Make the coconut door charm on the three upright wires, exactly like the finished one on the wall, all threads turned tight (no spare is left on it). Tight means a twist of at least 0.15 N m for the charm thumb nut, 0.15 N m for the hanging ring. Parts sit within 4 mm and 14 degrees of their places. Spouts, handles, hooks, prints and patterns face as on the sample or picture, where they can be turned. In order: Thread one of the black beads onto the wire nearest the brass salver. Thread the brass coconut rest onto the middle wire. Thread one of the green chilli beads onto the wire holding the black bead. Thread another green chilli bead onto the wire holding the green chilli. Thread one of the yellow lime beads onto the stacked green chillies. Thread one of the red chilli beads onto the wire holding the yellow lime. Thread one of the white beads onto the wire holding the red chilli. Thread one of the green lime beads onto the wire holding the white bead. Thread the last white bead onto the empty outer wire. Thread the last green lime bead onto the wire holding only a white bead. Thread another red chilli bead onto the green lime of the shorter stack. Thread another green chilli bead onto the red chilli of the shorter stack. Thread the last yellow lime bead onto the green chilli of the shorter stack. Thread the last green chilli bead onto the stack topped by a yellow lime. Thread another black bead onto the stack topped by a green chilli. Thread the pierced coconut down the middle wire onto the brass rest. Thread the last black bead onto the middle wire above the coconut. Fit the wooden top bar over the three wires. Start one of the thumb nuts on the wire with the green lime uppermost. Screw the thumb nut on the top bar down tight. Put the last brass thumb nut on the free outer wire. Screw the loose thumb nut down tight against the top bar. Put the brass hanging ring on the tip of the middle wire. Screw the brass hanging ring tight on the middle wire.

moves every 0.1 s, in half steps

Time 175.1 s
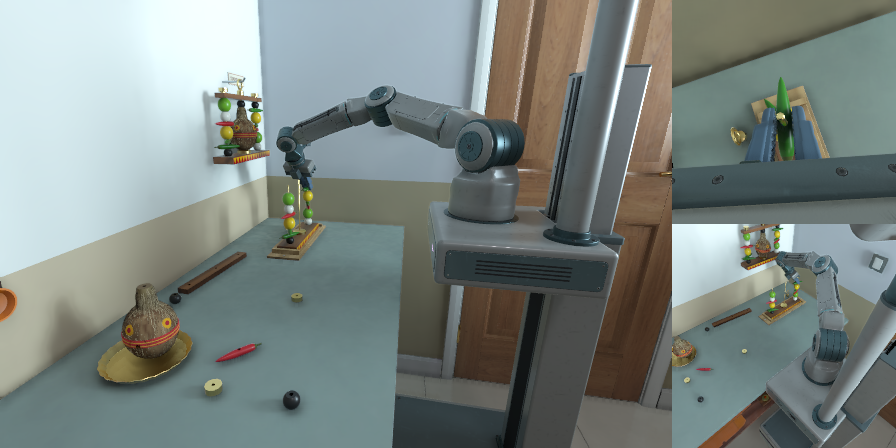C517 R474564593525582552590500457015e538489533

R500500500
R500500500500500500515
hold
hold
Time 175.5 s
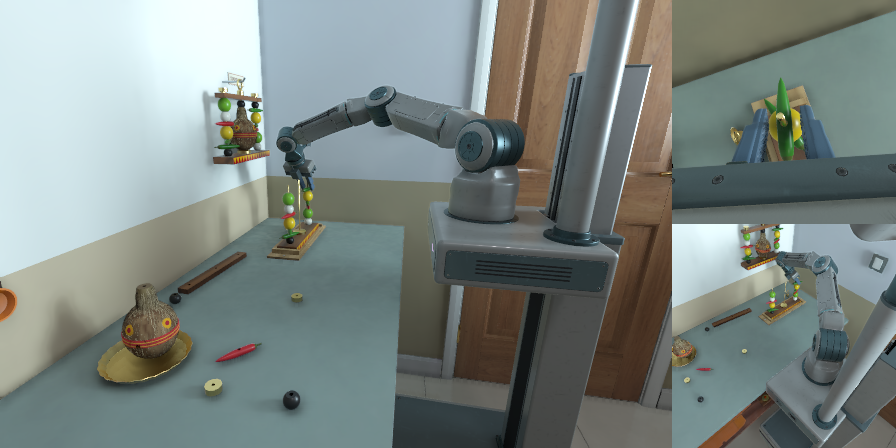C517 R474565593525582552590500457030e538490533

hold
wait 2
R500476500500500500514
R501448498
R504420486
